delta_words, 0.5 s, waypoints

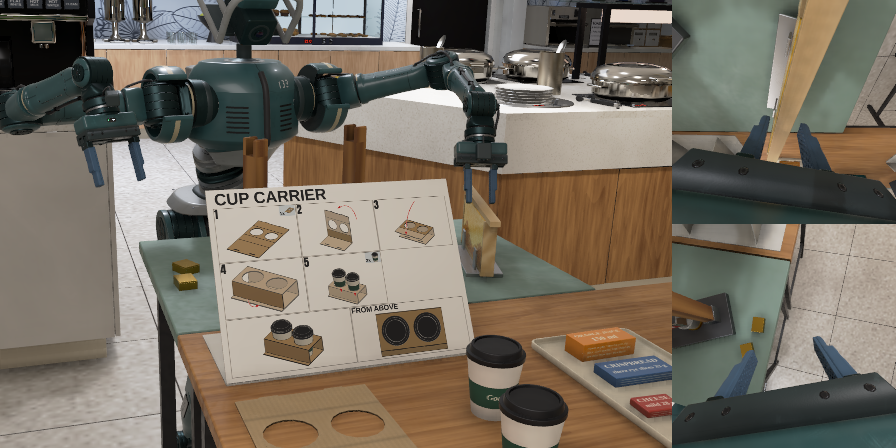R -403 354 1534, 29 91 -30, -72 0 -70, 78. L 329 424 1741, 1 91 -41, 100 0 2, 40. Base. Camera 572, 1 27 96, 100 -3 0

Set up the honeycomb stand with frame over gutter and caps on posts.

R right 0 L down 3 near 1 tipaway 0 close 31 B500500500
